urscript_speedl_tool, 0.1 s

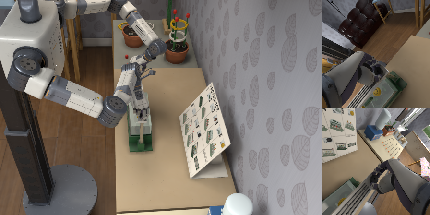R -9 1258 1198, 0 100 1, 44 1 -90, 21, tips 16 27 125, 25 64 126, 6 64 125, -10 43 56, -22 42 51. L -45 1259 1509, 0 100 0, 97 0 -24, 21, tips 16 -29 124, 24 -65 125, 6 -64 125, -10 -42 56, -22 -42 51. Camera 2295, 5 71 70, 100 -7 0

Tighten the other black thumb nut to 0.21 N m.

speedl(in_tool([0.000, 0.000, 0.000, 0.00, 0.00, 0.00]), a=5) # right
rq_move(238) # right
set_thumb([0.000, 0.000, 0.000]) # right
set_index([0.000, 0.000, 0.000]) # right
set_middle([0.000, 0.000, 0.000]) # right
set_ring([0.000, 0.000, 0.000]) # right
set_little([0.000, 0.000, 0.000]) # right
speedl(in_tool([0.000, 0.000, 0.000, 0.00, 0.00, 0.00]), a=5) # left
rq_move(239) # left
set_thumb([0.000, 0.000, 0.000]) # left
set_index([0.000, 0.000, 0.000]) # left
set_middle([0.000, 0.000, 0.000]) # left
set_ring([0.000, 0.000, 0.000]) # left
set_little([0.000, 0.000, 0.000]) # left
